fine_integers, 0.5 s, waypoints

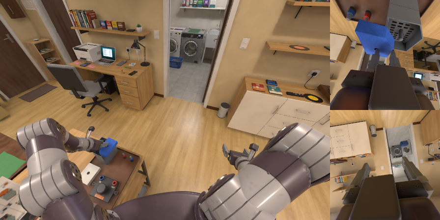R 298 -423 1082, 78 -35 -53, 41 91 0, 94. L 524 330 950, 50 -29 -82, 49 87 -1, 31. Base. Camera 23 -12 1686, 72 -10 -69, -14 -99 0
29794,-42342,108182,4447,20909,-2463,9400,52353,32997,95016,6433,24627,-2150,3066,0,0,0

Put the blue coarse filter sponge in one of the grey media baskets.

29864,-42220,108209,4449,20901,-2475,9400,55585,38793,94279,6218,24633,-2280,3000,4,-8,-4
